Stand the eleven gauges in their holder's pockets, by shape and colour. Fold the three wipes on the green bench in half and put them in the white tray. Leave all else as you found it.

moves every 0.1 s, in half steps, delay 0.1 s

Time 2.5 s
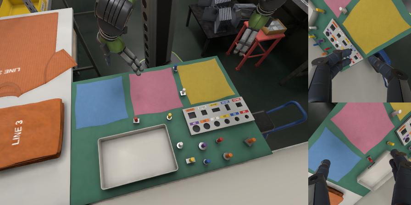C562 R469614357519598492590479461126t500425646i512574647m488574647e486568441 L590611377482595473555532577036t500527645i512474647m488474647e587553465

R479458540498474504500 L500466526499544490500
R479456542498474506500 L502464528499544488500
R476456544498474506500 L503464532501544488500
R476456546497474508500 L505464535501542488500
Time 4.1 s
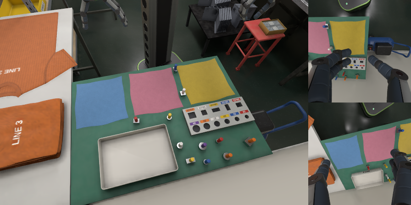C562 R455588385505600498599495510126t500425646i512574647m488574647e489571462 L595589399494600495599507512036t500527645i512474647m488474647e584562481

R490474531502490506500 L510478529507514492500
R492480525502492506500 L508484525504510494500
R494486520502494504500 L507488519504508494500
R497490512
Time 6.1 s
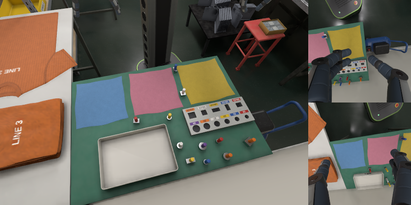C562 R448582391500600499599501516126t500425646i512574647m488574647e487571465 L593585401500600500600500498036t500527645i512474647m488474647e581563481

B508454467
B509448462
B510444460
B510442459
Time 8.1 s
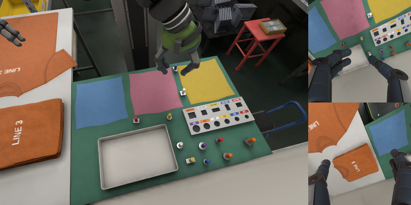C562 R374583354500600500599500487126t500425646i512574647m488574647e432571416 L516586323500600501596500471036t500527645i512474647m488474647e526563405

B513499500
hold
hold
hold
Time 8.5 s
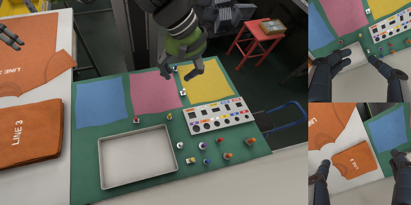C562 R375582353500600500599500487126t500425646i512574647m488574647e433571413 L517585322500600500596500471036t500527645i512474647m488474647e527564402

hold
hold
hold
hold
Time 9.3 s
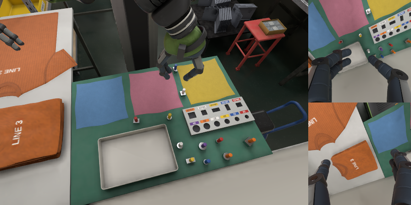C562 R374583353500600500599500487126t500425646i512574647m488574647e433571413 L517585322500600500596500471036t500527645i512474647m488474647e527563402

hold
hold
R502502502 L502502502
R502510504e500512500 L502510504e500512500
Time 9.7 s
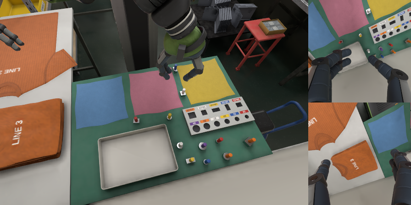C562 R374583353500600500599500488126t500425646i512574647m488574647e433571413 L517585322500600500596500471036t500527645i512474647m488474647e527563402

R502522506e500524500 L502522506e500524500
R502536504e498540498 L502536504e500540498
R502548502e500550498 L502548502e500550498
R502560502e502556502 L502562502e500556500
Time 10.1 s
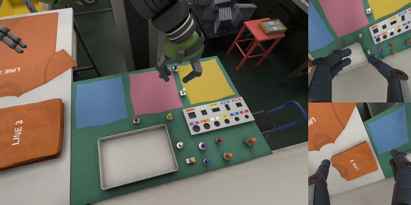C562 R374587353500600500599500487126t500425646i512574647m488574647e433574413 L517589322500600500596500471036t500527645i512474647m488474647e527566402

R502568502e504558504 L502570502e502560502
R502566502e502558504 L502568502e502560502
R502560504e502558502 L502562504e500558500
R502556504e500558500 L502556504e500558500
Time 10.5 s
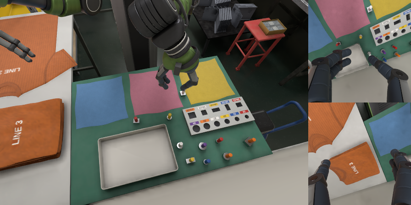C562 R374598353500600500599500487126t500425646i512574647m488574647e433585414 L517601322500600500596500471036t500527645i512474647m488474647e527578403

R502558502e500558500 L502556502e500558500
R502556502e498558498 L502554502e500558498
R502556502e498558498 L502556502e500558498
R502556502e500558498 L502558502e500558500
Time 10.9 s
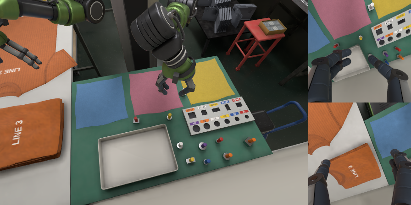C562 R374606353500600500599500487126t500425646i512574647m488574647e433592414 L517609322500600500596500471036t500527645i512474647m488474647e527584403

R502554502e498558498 L502556502e500558498
R502556502e498558498 L502556502e500558498
R502556502e498558498 L502556502e500558498
R500558502e500558500 L500558502e500558500
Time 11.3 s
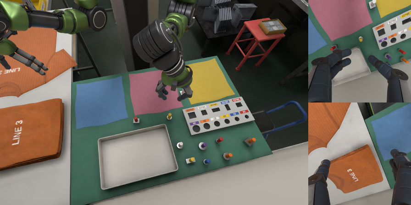C562 R374615353500600500599500487126t500425646i512574647m488574647e433601414 L517618322500600500596500471036t500527645i512474647m488474647e527593403

R500556502e500558500 L500558502e500558500
R500556504e500558500 L500558502e500558500
R502554504e500558500 L502556504e500558500
R502554504e500558500 L502554504e500558498
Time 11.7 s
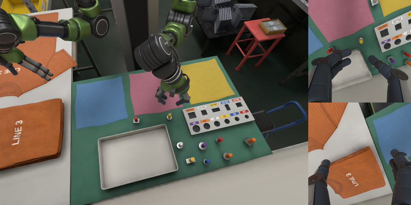C562 R374626353500600500599500487126t500425646i512574647m488574647e433612414 L517628322500600500596500471036t500527645i512474647m488474647e527605403

R502554502e500558498 L502554502e500558498
R502552502e498558496 L502552502e500556498
R502544502e494558494 L502544502e498554494
R502530502e496544494 L502530502e498542496
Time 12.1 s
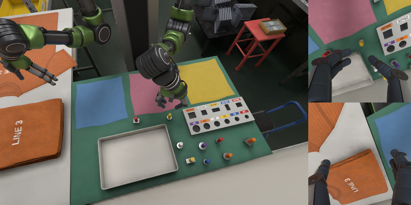C562 R374634353500600500599500487126t500425646i512574647m488574647e433621414 L517636322500600500596500471036t500527645i512474647m488474647e527614402

R502516502 L502516502
hold
hold
hold
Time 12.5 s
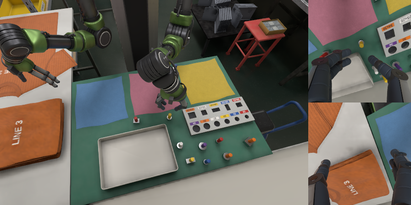C562 R374636353500600500599500487126t500425646i512574647m488574647e433624413 L517638322500600500596500471036t500527645i512474647m488474647e527617402

L502508502500502500500
L504518502500506500500
L508532503500512500500
L510542503500516500500
L512550505500520500500
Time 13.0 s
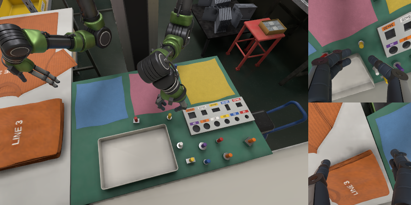C562 R374636353500600500599500487126t500425646i512574647m488574647e433624413 L517642322500600500594500467036t500527645i512474647m488474647e528618404

L512554505500520500500
L510556503498518502500
L508558503498514502500
L506558502
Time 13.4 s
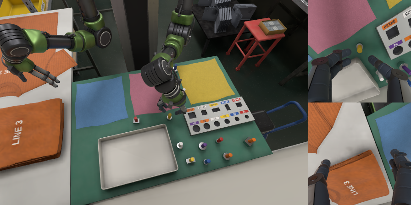C562 R374636353500600500599500487126t500425646i512574647m488574647e433624413 L519650322500600500591500458036t500527645i512474647m488474647e530620408

L504556502500506500500
L502546502
L502536502
hold
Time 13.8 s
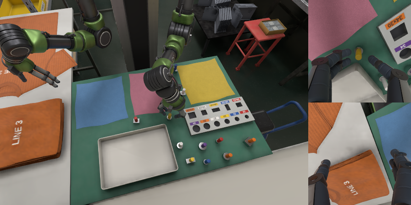C562 R374636353500600500599500487126t500425646i512574647m488574647e433624413 L519658322500600500589500455036t500527645i512474647m488474647e531620410

hold
hold
hold
hold
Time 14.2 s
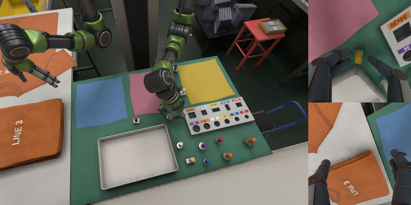C562 R374636353500600500599500487126t500425646i512574647m488574647e433624413 L519660322500600500589500454036t500527645i512474647m488474647e531620411

L500500502t500496500i500505500m500505500
hold
Lt500496500i500505500m500505500
Lt500496500i500505500m500505500
Lt500496500i500505500m500505500
Lt500496500i500505500m500505500
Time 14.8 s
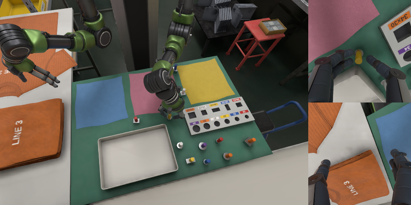C562 R374636353500600500599500487126t500425646i512574647m488574647e433624413 L519661322500600500589500454026t500523645i512480647m488480647e531620411

Lt500496500i500505500m500505500
Lt500496500i500505500m500505500
Lt500496500i500505500m500505500
Lt500496500i500505500m500505500
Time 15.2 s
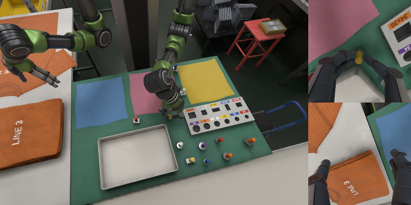C562 R374636353500600500599500487126t500425646i512574647m488574647e433624413 L519661322500600500589500454015t500518645i512485647m488485647e531620411

Lt500496500i500505500m500505500
Lt500496500i500505500m500505500
Lt500501500i500505500m500501500
Lt500498499i500502499m500503499
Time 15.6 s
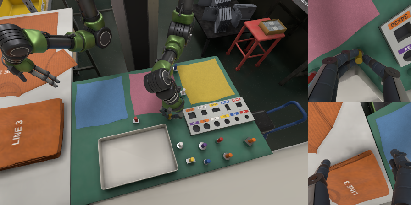C562 R374636353500600500599500487126t500425646i512574647m488574647e433624413 L519661322500600500589500454007t500514646i512491647m488490647e531620411

Lt500492497i500506497m500507497
Lt500488495i500506496m500508496
Lt500490496i500506497
Lt500491496m500509496
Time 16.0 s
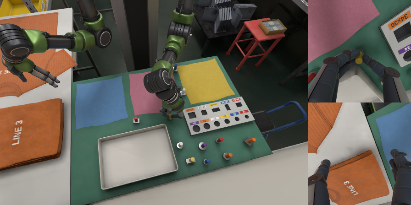C562 R374636353500600500599500487126t500425646i512574647m488574647e433624413 L519661322500600500589500454004t500513645i512493646m488491647e531620411

Li500506498
L502498502
hold
hold
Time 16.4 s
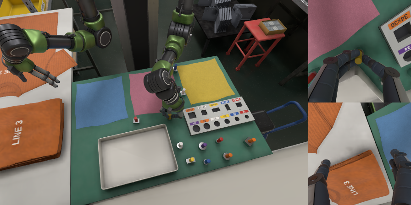C562 R374636353500600500599500487126t500425646i512574647m488574647e433624413 L519661322500600500589500454003t500512644i512492646m488491646e531620411

L502494502
L502488502
L502476502
L502464502
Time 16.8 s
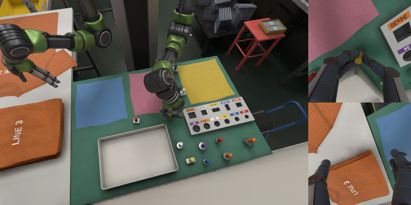C562 R374636353500600500599500487126t500425646i512574647m488574647e433624413 L519660322500600500589500454003t500512644i512492646m488491646e531620411

L504450502
L508442501t500491497i500507497
L526442500t500490496i500508497m500511496
L546450498t500488495i500509496m500512495
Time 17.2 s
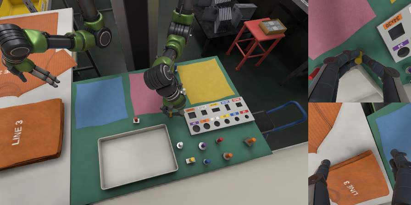C562 R374636353500600500599500487126t500425646i512574647m488574647e433624413 L520653322500600500589500454003t500512644i512492646m488491646e531620409

L568468497i500510496
L581482496500502502500t500487495
L589492497
L591496497502502502500
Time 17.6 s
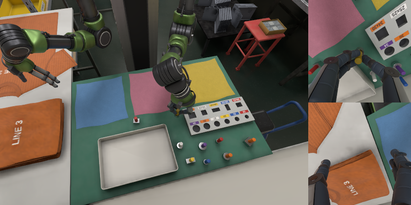C562 R374636353500600500599500487126t500425646i512574647m488574647e433624413 L528648322500600500589500454003t500512644i512493646m488491646e533620409

L591498497502502502500
L591498495
L591498495500502502500
L591498495
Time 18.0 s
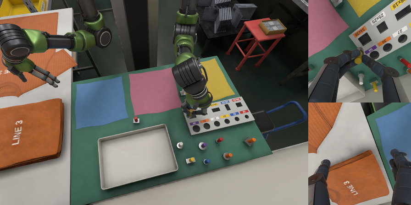C562 R374636353500600500599500487126t500425646i512574647m488574647e433624413 L542647321498600501588502453002t500511645i512493646m488491647e537620409

L591498495500502502500
L591498497
L591498497500504502500
L591498495
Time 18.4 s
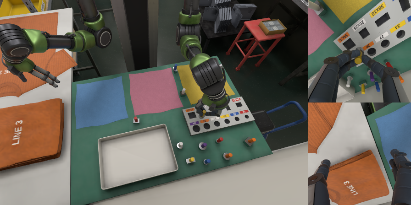C562 R375636353500600500599500487126t500425646i512574647m488574647e433624413 L558647319497600502588504452002t500511645i512493646m488491647e541620408

L591498495
L591498495500502500500
L589500497
L587500497500502500500
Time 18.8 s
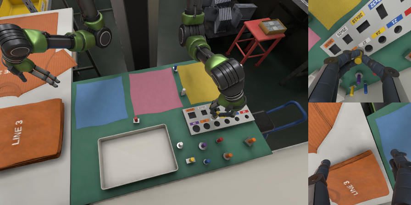C562 R375636353500600500599500487126t500425646i512574647m488574647e433624413 L570647318496600502587504451002t500511645i512493646m488491647e544619407

L581506496
L570512498
L552522498500500500500
L534530501
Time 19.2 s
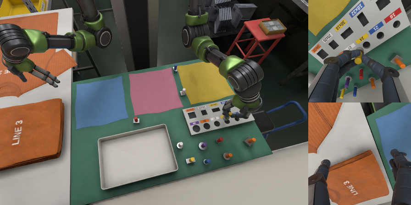C562 R375636353500600500599500487126t500425646i512574647m488574647e433624413 L585649317496600502587505450002t500511645i512493646m488491647e549618404

L520528502
L510522501
hold
hold
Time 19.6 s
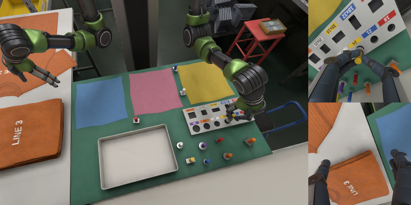C562 R375636353500600500599500487126t500425646i512574647m488574647e433624413 L588653317495600502587505450002t500511645i512493646m488491647e550618405

hold
L500500502
hold
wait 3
L498498502
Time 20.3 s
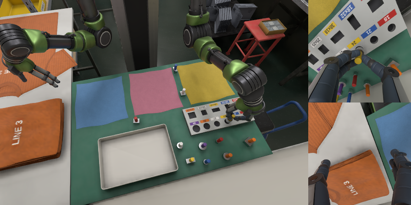C562 R375636353500600500599500487126t500425646i512574647m488574647e433624413 L588654317496600502587505450002t500511645i512493646m488491646e550618405

Lt500488495i500509496m500513494
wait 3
L498500500
L498502500502500500500
L498504498
L500506500
L500506500
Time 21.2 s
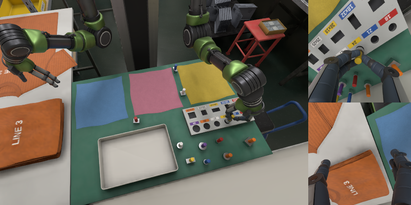C562 R375636353500600500599500487126t500425646i512574647m488574647e433624413 L588654317496600503587505450002t500511645i512493646m488491646e550618404

L500506502
L500504502
L500504502
L500504502
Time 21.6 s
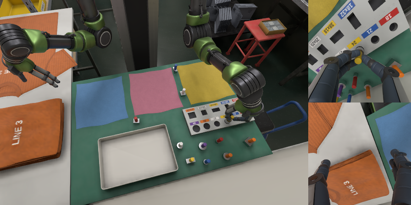C562 R375636353500600500599500487126t500425646i512574647m488574647e433624413 L588655317496600503587505450002t500511645i512493646m488491646e550618404

L500506502
L500508502
L500508502
L500508502
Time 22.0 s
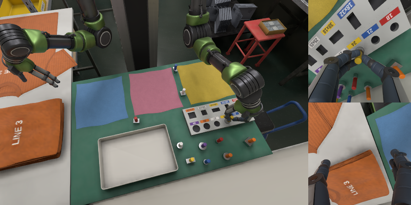C562 R375636353500600500599500487126t500425646i512574647m488574647e433624413 L588657317496600503587505450002t500511645i512493646m488491646e550618405

L500508502500500502500
L500508502
L500506502
L500504502
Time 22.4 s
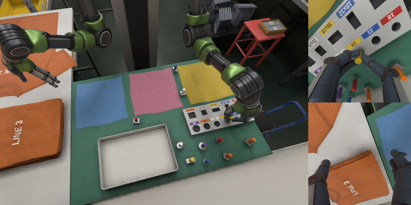C562 R375636353500600500599500487126t500425646i512574647m488574647e433624413 L587658317495600503587506450002t500511645i512493646m488491646e550618405

L500504502
hold
L500502502
hold
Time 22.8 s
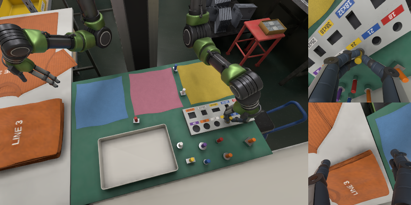C562 R375636353500600500599500487126t500425646i512574647m488574647e433624413 L587659317495600503587506450002t500511645i512493646m488491646e550618405

L500500502
L500500502
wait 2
Lt500494497i500505498m500507497
Lt500499500i500501500m500501500
Lt500501500i500498500m500498500
Lt500502500i500497500m500497500
Lt500504500i500496500m500496500
Lt500509500i500489500m500491500
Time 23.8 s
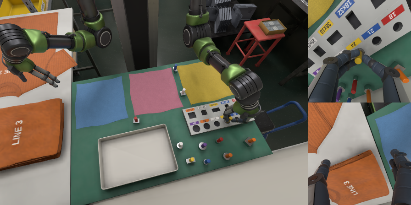C562 R375636353500600500599500487126t500425646i512574647m488574647e433624413 L587659317495600503587506450006t500513645i512492646m488489647e550618405

Lt500513500i500482500m500485499
Lt500508500i500487500m500489499
Li500493500m500494500
hold
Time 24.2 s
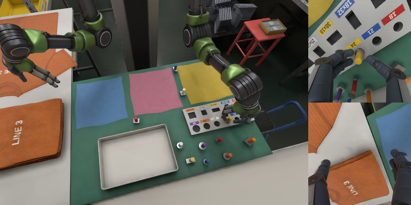C562 R375636353500600500599500487126t500425646i512574647m488574647e433624413 L587659317495600503587506450031t500525645i512477646m488477646e550618405

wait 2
L500492502
L500482502
L500464502
L498448498
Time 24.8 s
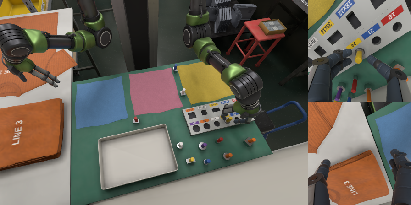C562 R375636353500600500599500487126t500425646i512574647m488574647e433624413 L587657317495600503587506450033t500525645i512476646m488475647e550618405

L491438487
L484436475
L471450458
L462470443
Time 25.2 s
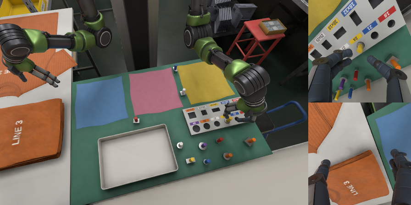C562 R375636353500600500599500487126t500425646i512574647m488574647e433624413 L585648313495600503587506450033t500525645i512476646m488475647e550616400

L455484432
L454494428
L454500428
L453508430
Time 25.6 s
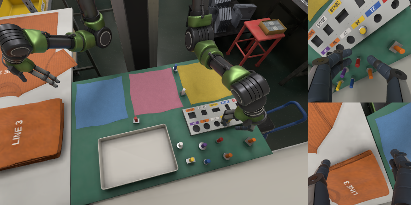C562 R375636353500600500599500487126t500425646i512574647m488574647e433624413 L579647304495600503587506450033t500525645i512476646m488475647e549613393

L460528443
L469548457
L482562474
L491564489
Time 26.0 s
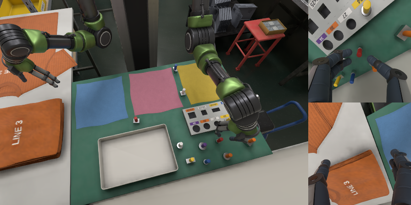C562 R375636353500600500599500487126t500425646i512574647m488574647e433624413 L573651295495600504587506450033t500525645i512476646m488475647e548609386

L498554498
L500540500
L500524502
hold
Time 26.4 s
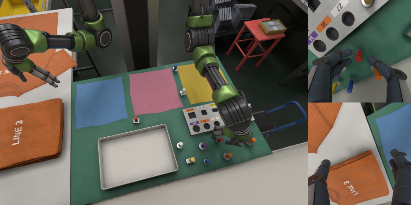C562 R375636353500600500599500487126t500425646i512574647m488574647e433624413 L573660293495600503587506450033t500525645i512476646m488475647e547609386

hold
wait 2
L502498502t500497500i500504500m500504500
L504498502t500496500m500505500
Li500504500m500505500
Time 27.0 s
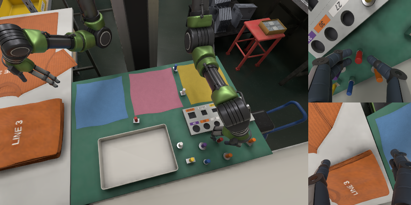C562 R375636353500600500599500487126t500425646i512574647m488574647e433624413 L573661293495600503587506450030t500524645i512477646m488477647e547609386

Lt500496500i500504500m500505500
Lt500496500i500504500m500505500
Li500504500m500505500
Lt500496500i500504500m500505500
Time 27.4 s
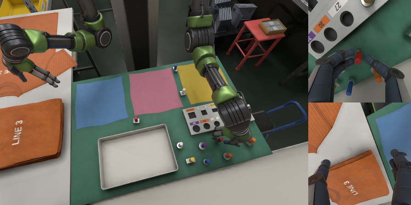C562 R375636353500600500599500487126t500425646i512574647m488574647e433624413 L573661293495600503587506450021t500519645i512481646m488482647e547609386

Li500504500m500505500
Lt500496500i500504500m500505500
Lt500496500i500504500m500505500
Li500504501m500505500
